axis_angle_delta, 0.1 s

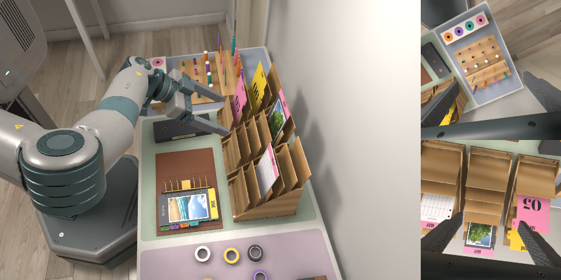R 639 11 229, 71 22 -67, -29 96 0, 110. L 503 420 420, 0 0 -100, 0 100 0, 128. Camera 745 -536 909, -14 55 -82, 98 18 -5

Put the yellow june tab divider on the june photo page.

right position: 1.2 6.5 2.8; rotation: 0.28 -0.96 0.00 12.7
left position: 0.0 0.0 0.0; rotation: 0.41 -0.91 0.05 0.1
